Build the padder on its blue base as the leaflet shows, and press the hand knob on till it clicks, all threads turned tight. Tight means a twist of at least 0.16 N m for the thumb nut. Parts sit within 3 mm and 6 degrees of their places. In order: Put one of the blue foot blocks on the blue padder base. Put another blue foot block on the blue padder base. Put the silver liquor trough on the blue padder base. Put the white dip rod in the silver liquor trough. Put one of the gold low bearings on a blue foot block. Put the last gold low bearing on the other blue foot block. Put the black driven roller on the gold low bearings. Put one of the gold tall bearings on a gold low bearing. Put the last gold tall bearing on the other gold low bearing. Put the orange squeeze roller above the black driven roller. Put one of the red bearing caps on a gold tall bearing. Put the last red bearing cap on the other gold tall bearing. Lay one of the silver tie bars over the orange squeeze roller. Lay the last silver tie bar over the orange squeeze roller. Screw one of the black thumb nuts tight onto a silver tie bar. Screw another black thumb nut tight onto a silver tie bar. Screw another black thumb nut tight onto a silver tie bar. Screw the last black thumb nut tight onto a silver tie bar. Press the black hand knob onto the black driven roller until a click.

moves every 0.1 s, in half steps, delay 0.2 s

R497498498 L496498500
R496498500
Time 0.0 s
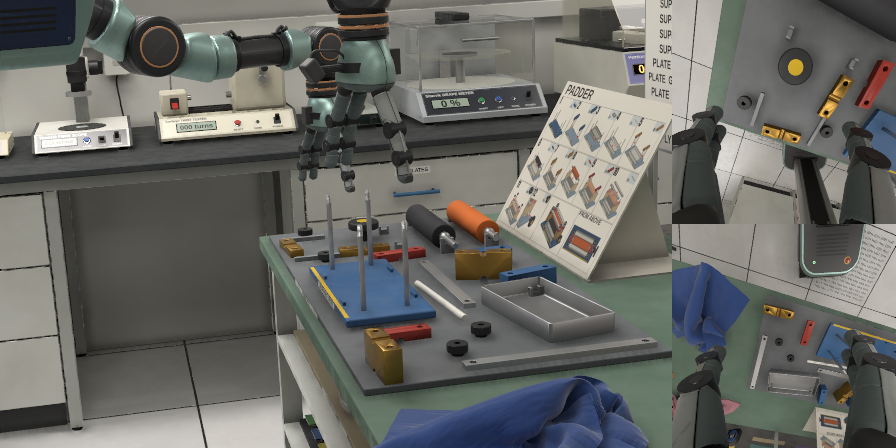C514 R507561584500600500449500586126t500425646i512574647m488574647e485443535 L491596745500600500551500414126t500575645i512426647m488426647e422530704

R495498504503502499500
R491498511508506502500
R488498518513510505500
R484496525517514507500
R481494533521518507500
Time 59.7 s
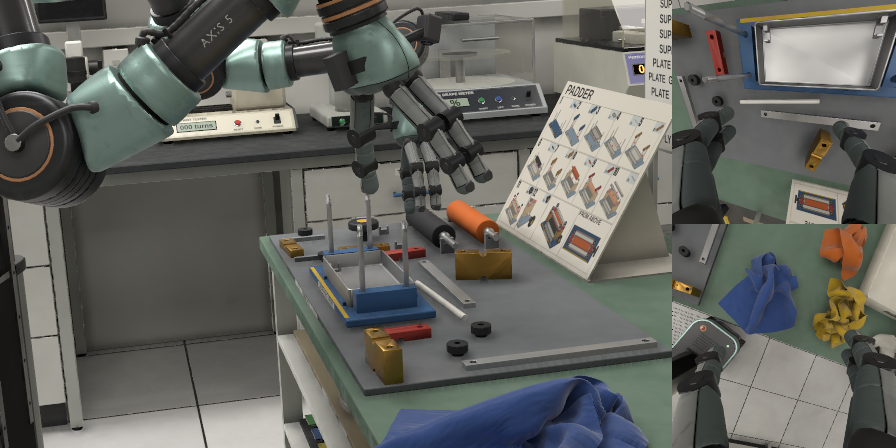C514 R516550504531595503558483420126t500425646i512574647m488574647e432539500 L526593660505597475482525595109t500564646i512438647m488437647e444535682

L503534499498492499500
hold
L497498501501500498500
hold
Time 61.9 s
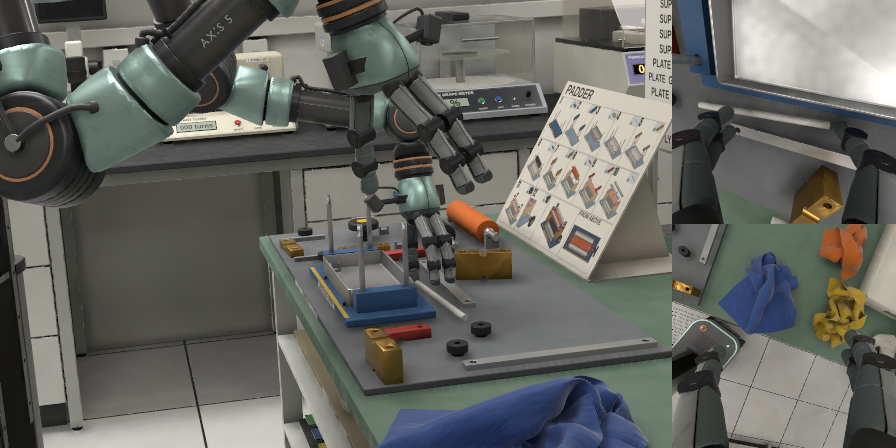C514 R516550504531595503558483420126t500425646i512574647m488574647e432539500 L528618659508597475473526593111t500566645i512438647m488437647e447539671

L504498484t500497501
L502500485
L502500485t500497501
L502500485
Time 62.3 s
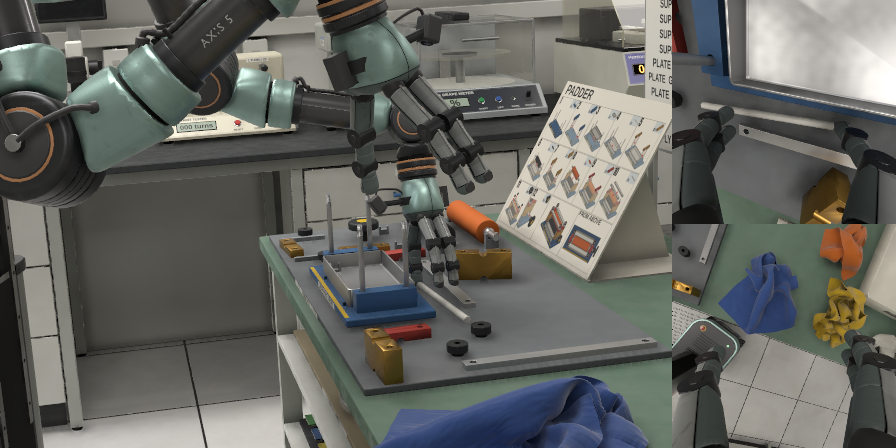C514 R516550504531595503558483420126t500425646i512574647m488574647e432539500 L529618656508597475473526593111t500566645i512438647m488437647e448540669

L502500485t500496501
L503500483t500495501
L503500483
L504500484
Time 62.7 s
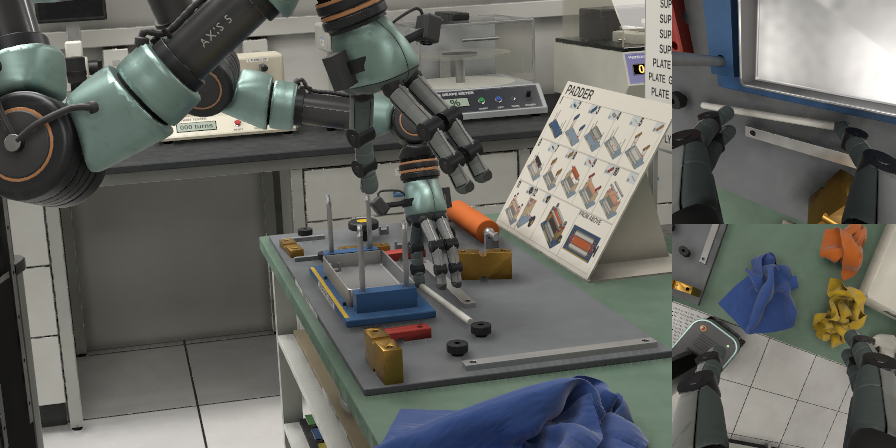C514 R516550504531595503558483420126t500425646i512574647m488574647e432539500 L530618653507597476473526593111t500566645i512438647m488437647e449540667

L503500483
L503498483t500495501
L502498485
L502492488
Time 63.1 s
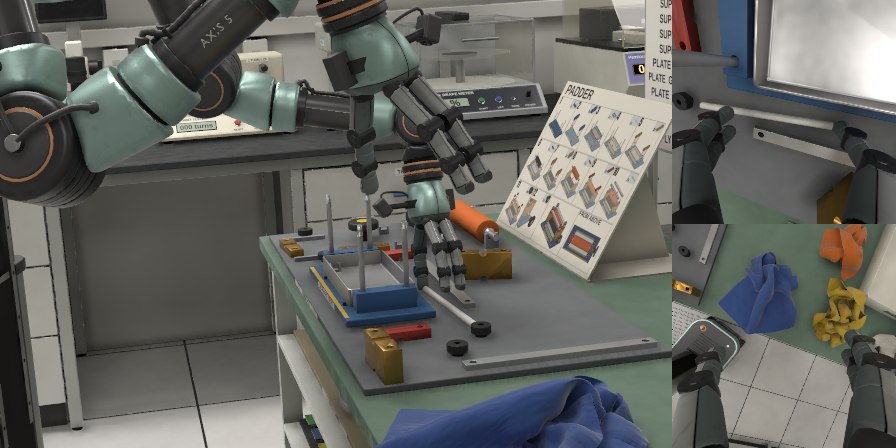C514 R516550504531595503558483420126t500425646i512574647m488574647e432539500 L531618650507597476473526593110t500565646i512438647m488437647e450541664

L501482489t500498500
L501470494t500502500
L498466495t500503499
L498476499
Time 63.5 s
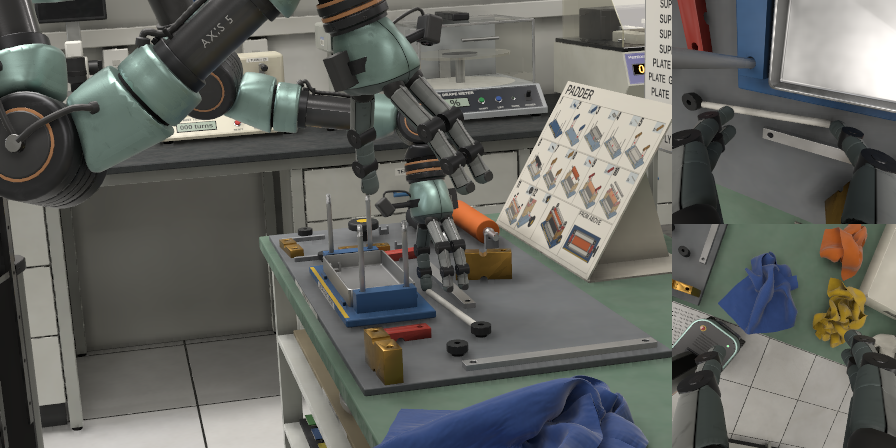C514 R516550504531595503558483420126t500425646i512574647m488574647e432539500 L532617647508597475473526593106t500561646i512438647m488437647e450541663

hold
Lt500501500
L500498500
hold
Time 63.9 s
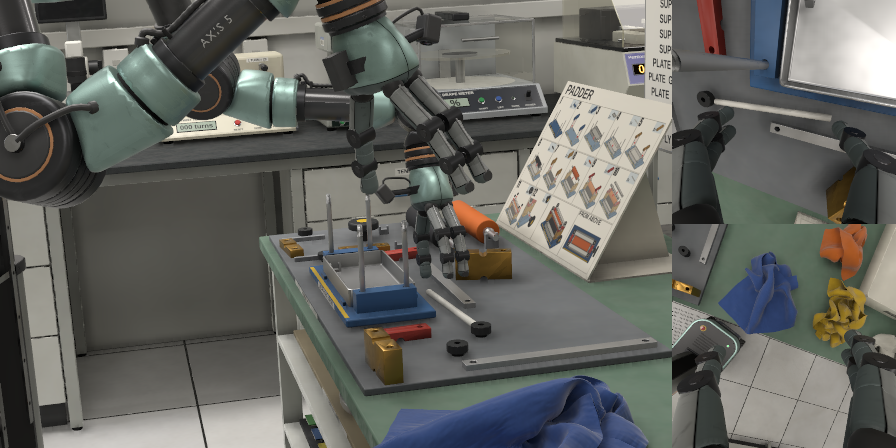C514 R516550504531595503558483420126t500425646i512574647m488574647e432539500 L532612646508596475473526593109t500563645i512438647m488437647e449541664

hold
Lt500501500i500499500m500499500
Lt500503500i500496500m500497500
Lt500507500i500492500m500493500
Lt500509500i500490500m500491500
Lt500508500m500492500
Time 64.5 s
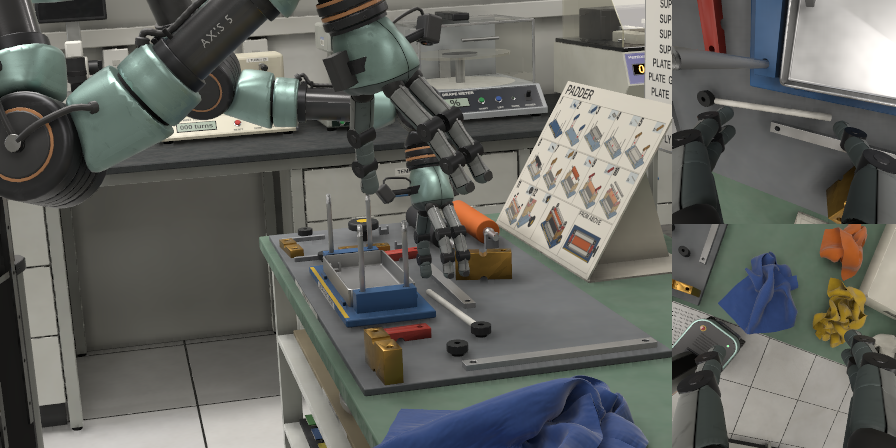C514 R516550504531595503558483420126t500425646i512574647m488574647e432539500 L532612646508596475473526593112t500565646i512436647m488436647e449541664

hold
Li500499500
hold
hold
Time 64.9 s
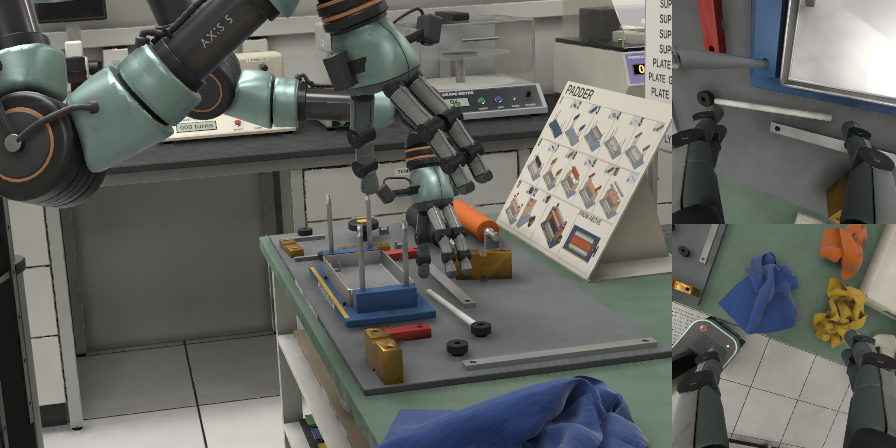C514 R516550504531595503558483420126t500425646i512574647m488574647e432539500 L532612646508596475473526593126t500575645i512426647m488426647e449541664

Lt500491500i500508500m500509500
Lt500488500i500512500m500512500
Lt500489500i500511500m500511500
Lt500491499i500510499m500510499
Lt500493500i500511500m500511500
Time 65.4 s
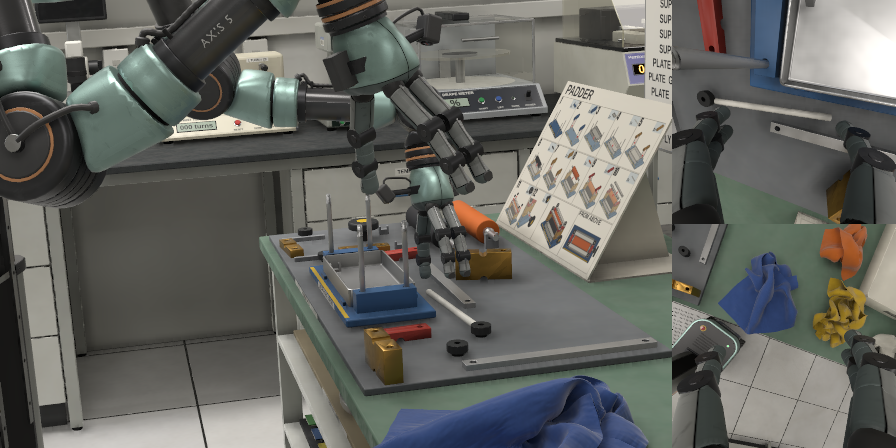C514 R516550504531595503558483420126t500425646i512574647m488574647e432539500 L532612646508596475473526593113t500566646i512435647m488436647e449541664

Lt500494500i500511500m500511500
Lt500494500i500512500m500512500
Lt500493500i500511498m500511498
Lt500493499i500511493m500511493
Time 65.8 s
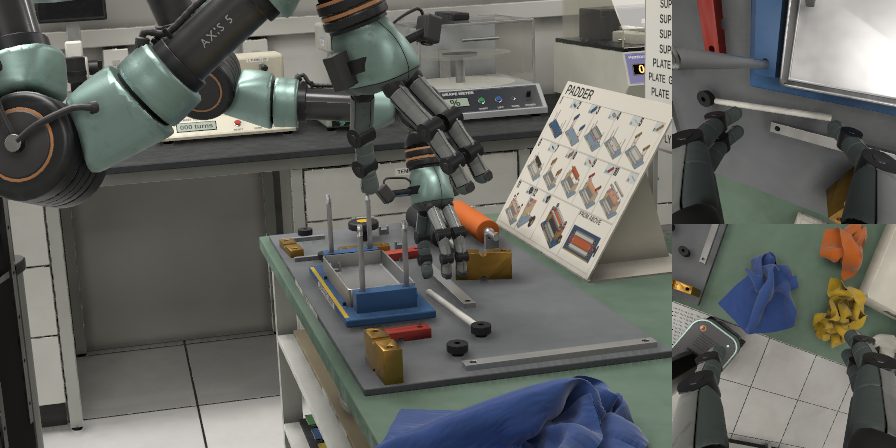C514 R516550504531595503558483420126t500425646i512574647m488574647e432539500 L532612646508596475473526593092t500557646i512448647m488448647e449541664

Lt500492500i500512488m500512488
Lt500492498i500512486m500512486
Lt500491495i500511490m500511490
Lt500491491i500511495m500511495
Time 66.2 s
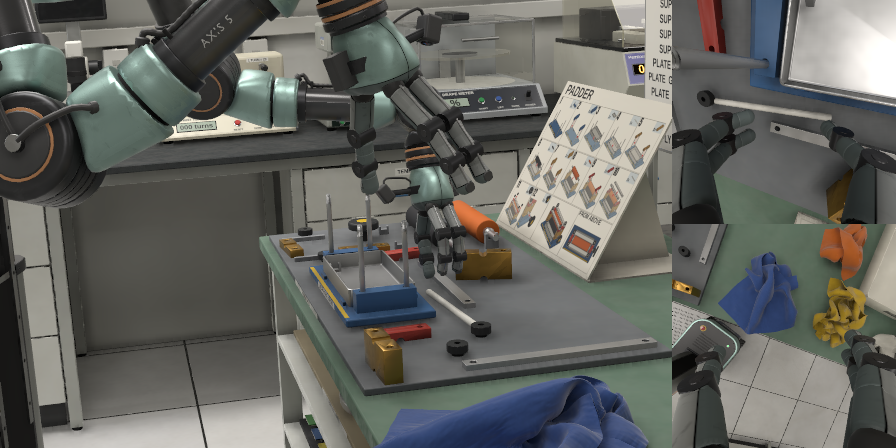C514 R516550504531595503558483420126t500425646i512574647m488574647e432539500 L532612646508596475473526593065t500548645i512465636m488466636e449541664

Lt500490488i500510498m500510498
Lt500489488i500506499m500506499
Lt500490493i500505500m500505500
Lt500492496i500504500m500504500
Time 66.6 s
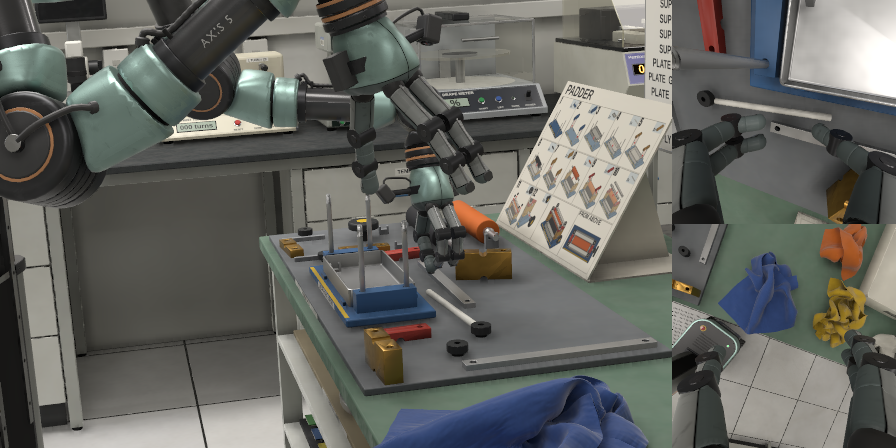C514 R516550504531595503558483420126t500425646i512574647m488574647e432539500 L532612646508596475473526593043t500536635i512476631m488476631e449541664

Lt500494499
Lt500495500
Lt500497500
Lt500494499i500503499m500503499
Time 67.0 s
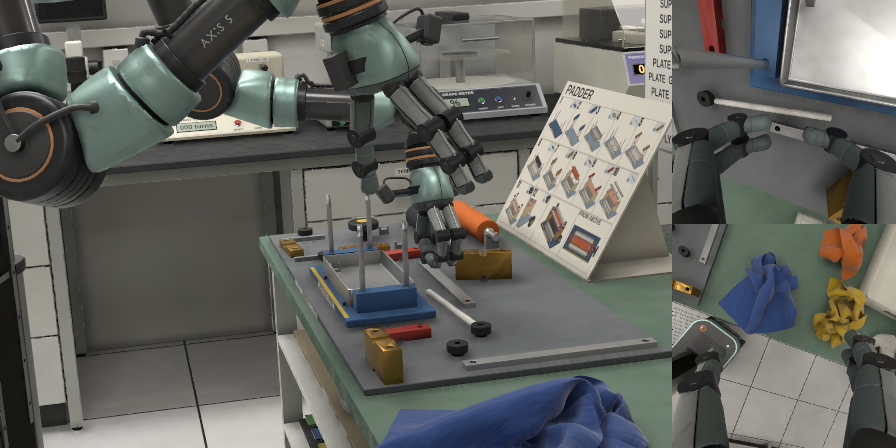C514 R516550504531595503558483420126t500425646i512574647m488574647e432539500 L532612646508596475473526593029t500526629i512480631m488480631e449541664

Lt500497500i500501500m500501500
Lt500497499i500503499m500503499
Lt500493497i500506498m500505498
L497482501t500499500i500499500m500499500
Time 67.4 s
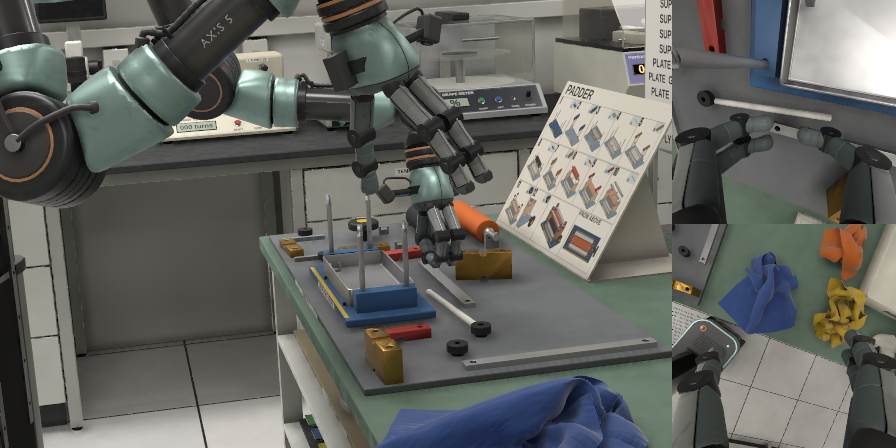C514 R516550504531595503558483420126t500425646i512574647m488574647e432539500 L532612646508596475473526593022t500521629i512482630m488482630e449541664

L497456501t500500501
L497428501
L498408499i500498501m500498501
L498402499499502502500
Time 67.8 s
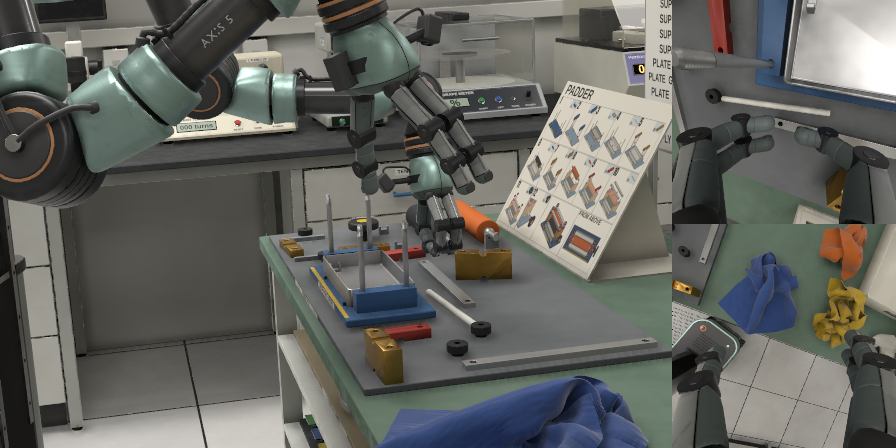C514 R516550504531595503558483420126t500425646i512574647m488574647e432539500 L532606646508596475473526593020t500519629i512482630m488482630e448541665

L497406501499506502500
L500428500502518501500
L500462500506536501500
L502484497509552500500
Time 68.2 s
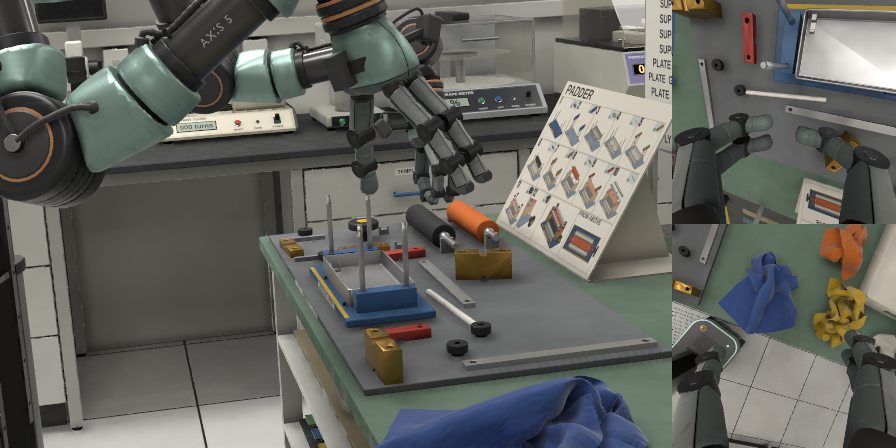C514 R516550504531595503558483420126t500425646i512574647m488574647e432539500 L532587646507597475476526593021t500520629i512481631m488481630e449540670

L500496496511560501500
L499498497512566500500
L499498497511568497500
L498498499512570495500
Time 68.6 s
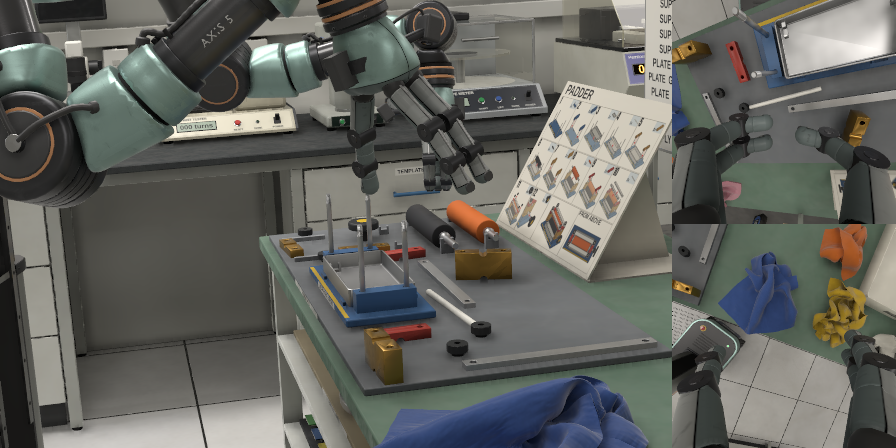C514 R516550504531595503558483420126t500425646i512574647m488574647e432539500 L532584646498598480513520597021t500520629i512481631m488481630e454539666

L499498497512570495500
L499498497510568494500
L499498497509570491500
L498498499508570490500
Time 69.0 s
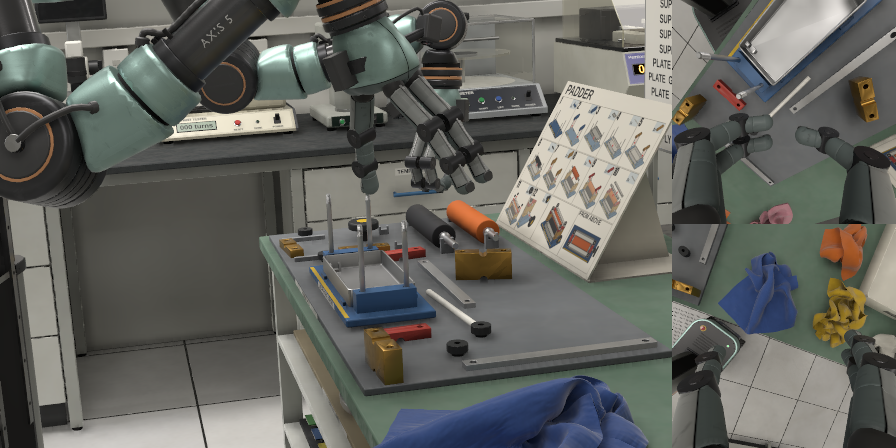C514 R516550504531595503558483420126t500425646i512574647m488574647e432539500 L532584646493599492564510576021t500520629i512481631m488481630e458539658

L496498500506568490500
L497510498505558491500
L497532501504540493500
L497548501502524497500
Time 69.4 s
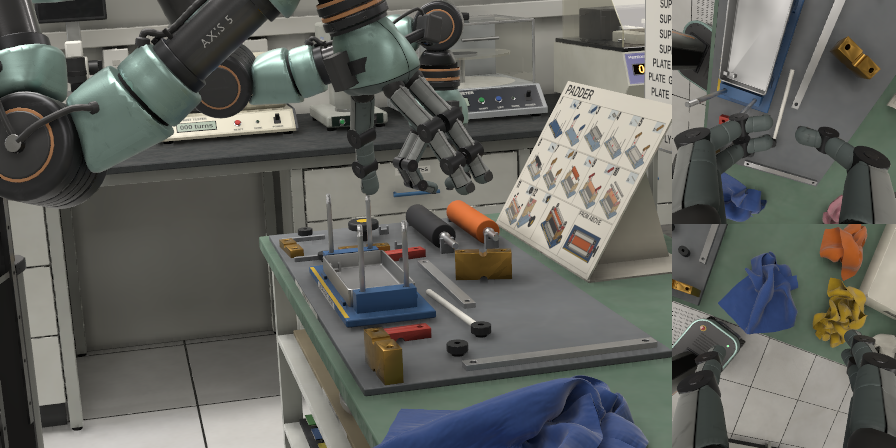C514 R516550504531595503558483420126t500425646i512574647m488574647e432539500 L532585645498600499592502538021t500520629i512481631m488481630e456541655

L497554501
L498542499
L497520501
L497502501
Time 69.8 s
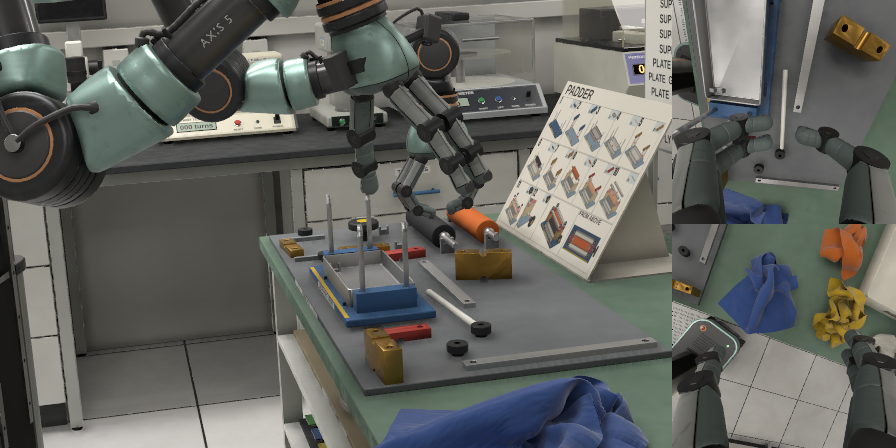C514 R516550504531595503558483420126t500425646i512574647m488574647e432539500 L532594645499600500596501528021t500520629i512481631m488481630e454541654

hold
hold
hold
hold
hold
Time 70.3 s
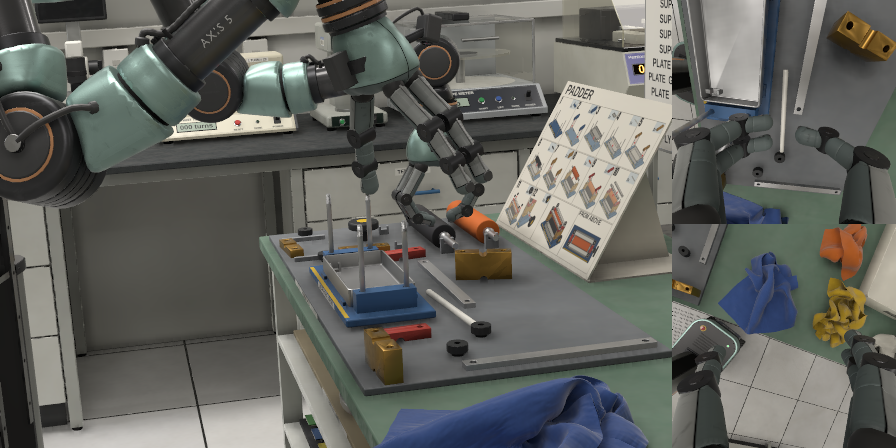C514 R516550504531595503558483420126t500425646i512574647m488574647e432539500 L532596645499600500596501528021t500520629i512481631m488481630e453542654

hold
hold
L499498502
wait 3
L501478494
L503460483
L510462457
L515482435
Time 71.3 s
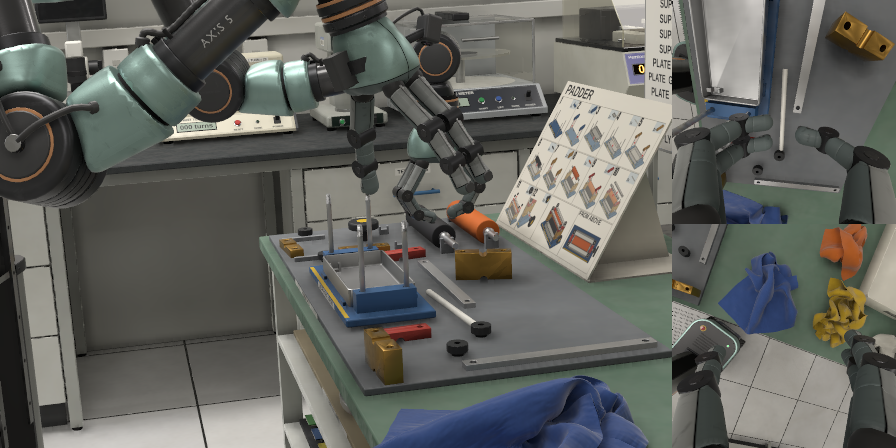C514 R516550504531595503558483420126t500425646i512574647m488574647e432539500 L533593645500600500596500528021t500520629i512481631m488481630e454542653

L519504426
L517530432501500498500
L511560451
L506582473
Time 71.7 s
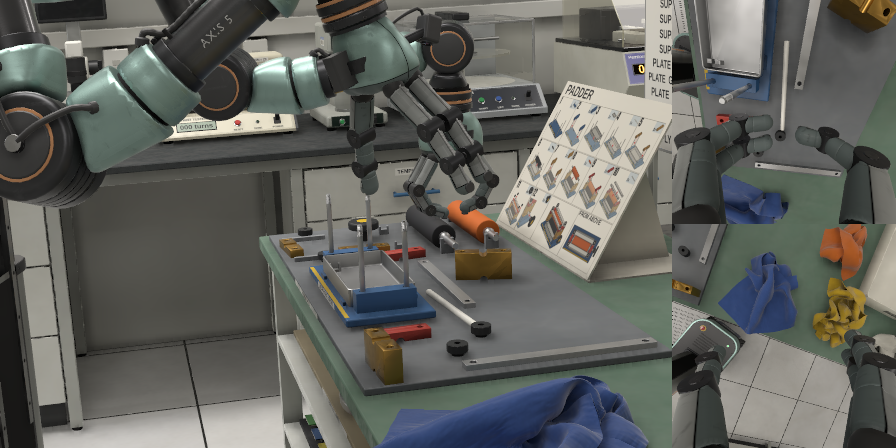C514 R516550504531595503558483420126t500425646i512574647m488574647e432539500 L537591632500600500596500528021t500520629i512481631m488481630e458541643

L501596487498500499500
L500596496
L498590499
L500574500
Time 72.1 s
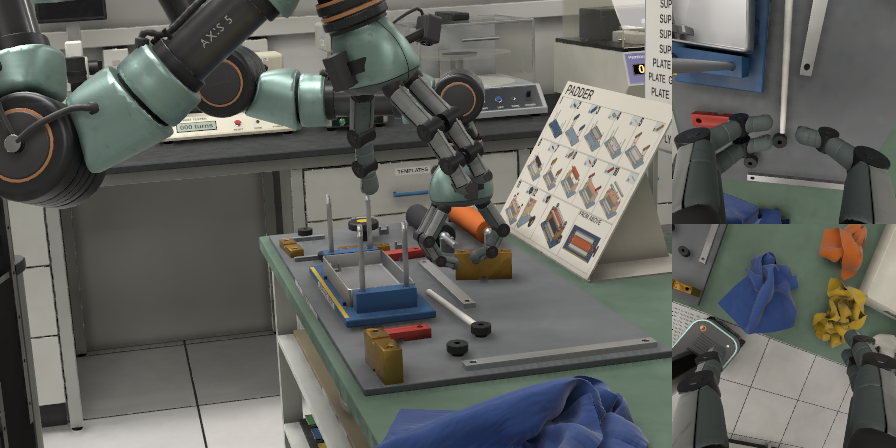C514 R516550504531595503558483420126t500425646i512574647m488574647e432539500 L538609626500600500596500528021t500520629i512481631m488481631e460539637

L497556501
L497536501
L497522501
L499516502
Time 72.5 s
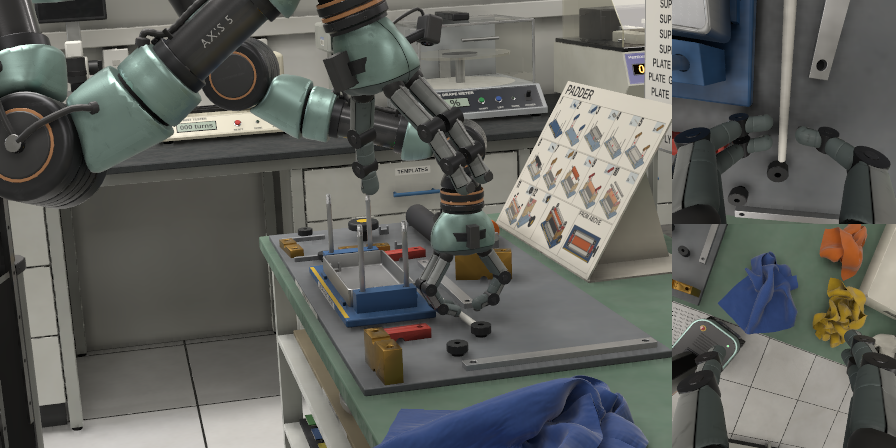C514 R516550503531595503558483420126t500425646i512574647m488574647e432539500 L539624625500600500596500528021t500520629i512481631m488481631e464537637

L499510502
hold
hold
hold
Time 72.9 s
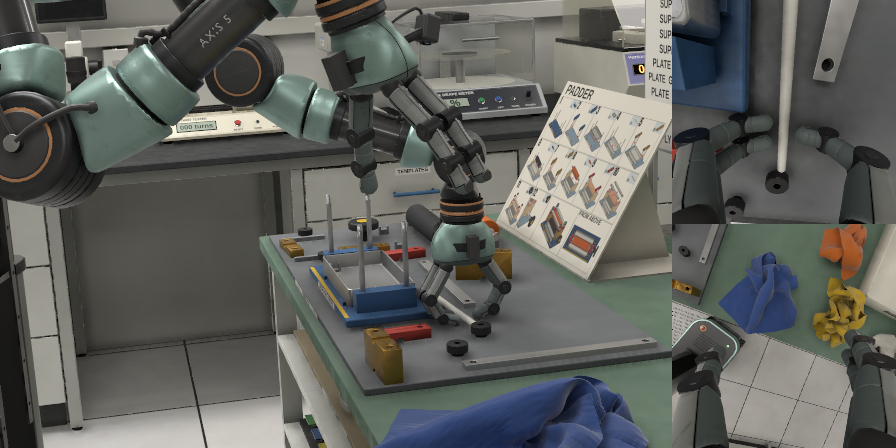C514 R516550503531595503558483420126t500425646i512574647m488574647e432539500 L539627625500600500596500528022t500520629i512481630m488481630e466536637

L499500502t500495501i500504501m500504501
L500498500
Lt500495500i500505500m500505500
L497498501t500496500i500505500m500505500
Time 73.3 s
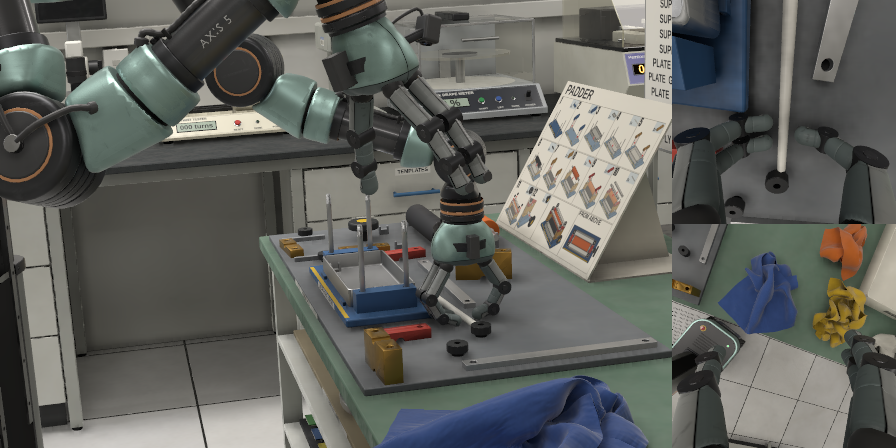C514 R516550503531595503558483420126t500425646i512574647m488574647e432539500 L539627625500600500596500528019t500518629i512482631m488482631e467536637

Li500505500m500505500
Lt500497500i500505500m500505500
Lt500497500i500505500m500505500
Lt500499500i500505500m500505500
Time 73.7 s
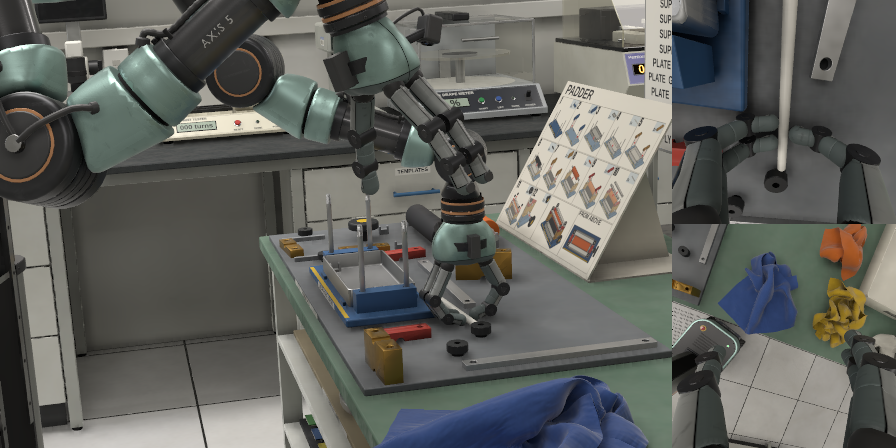C514 R516550504531595503558483420126t500425646i512574647m488574647e432539500 L539627625500600500596500528009t500513630i512488631m488488631e466536637

Lt500500499i500501499m500501499
Lt500497497i500502498m500502498
Lt500494496i500503497m500503497
L499496502t500494496
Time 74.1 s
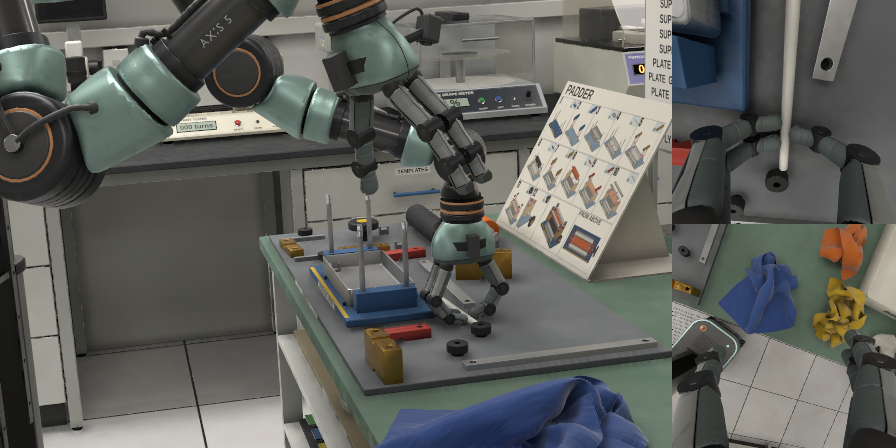C514 R516550503531595503558483420126t500425646i512574647m488574647e432539500 L539627625500600500596500528006t500513630i512490631m488490631e466536637

L499484502t500494497i500505498m500505498
L497468501
L497450501
L498436499
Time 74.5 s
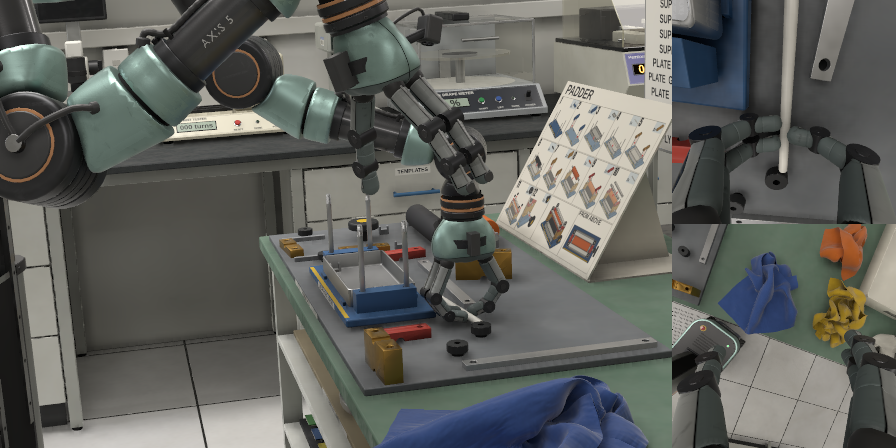C514 R516550504531595503558483420126t500425646i512574647m488574647e432539500 L539625625500600500596500528004t500512628i512490630m488490630e466536637

L497418501i500506497
L499404502
L499398502
L497398505
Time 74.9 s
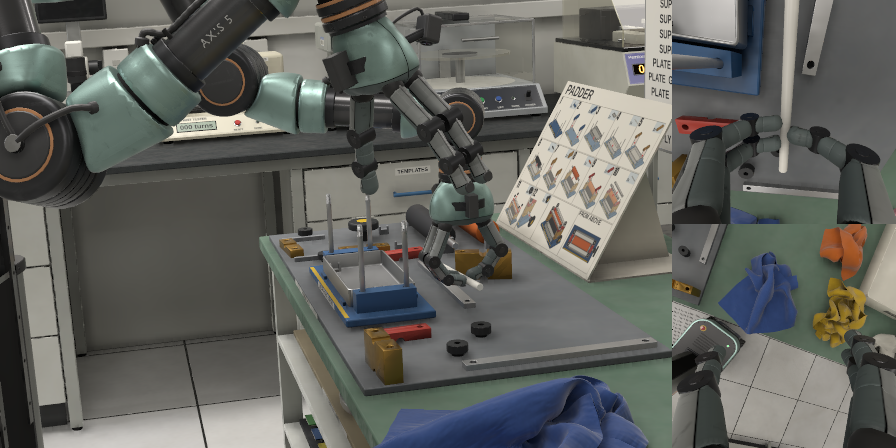C514 R516550504531595503558483420126t500425646i512574647m488574647e432539500 L539610625501600500596499528004t500512629i512491631m488491630e461539637

L487420523
L479438546502502501500
L469462572499506502500
L462482589499506502500
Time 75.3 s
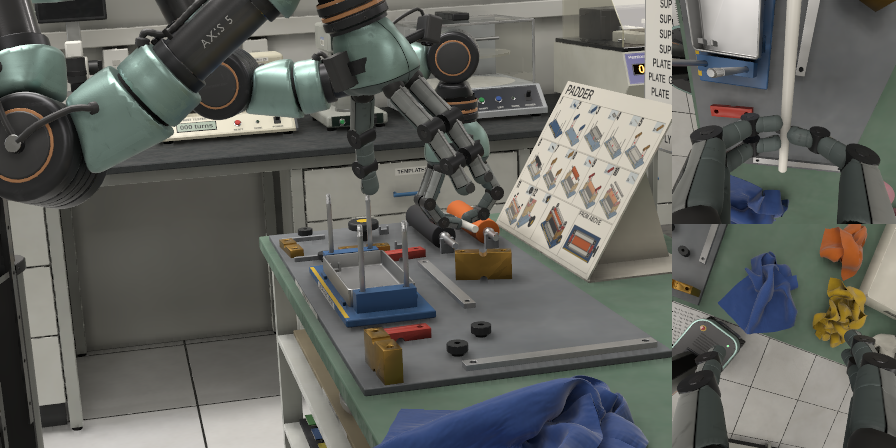C514 R516550503531595503558483420126t500425646i512574647m488574647e432539500 L537591628501600500596499528004t500512629i512491631m488491630e458540638

L457492597500506500500
L457496597500506500500
L457498597500506500500
L459500594500506500500
